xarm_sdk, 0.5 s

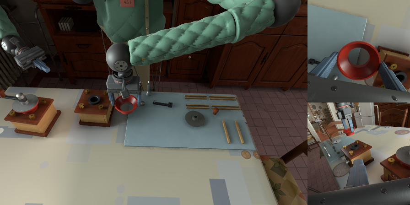R 332 -452 185, 72 65 -22, 67 -74 0, 0. L 593 -141 168, 0 0 -100, -29 -96 0, 91. Base. Camera 1078 -175 716, -63 19 -75, 26 97 3
right.set_servo_cartesian([331.9, -452.3, 184.6, -179.9, -77.1, 42.1])
right.set_gripper_position(0)
left.set_servo_cartesian([592.9, -140.7, 168.3, -179.8, -0.2, -16.9])
left.set_gripper_position(701)
base.move(0.0, 0.0, 0.0)

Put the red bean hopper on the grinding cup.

right.set_servo_cartesian([331.9, -452.4, 184.8, -179.9, -77.1, 42.2])
right.set_gripper_position(1)
left.set_servo_cartesian([519.4, -233.9, 170.9, -180.1, -0.1, -17.7])
left.set_gripper_position(609)
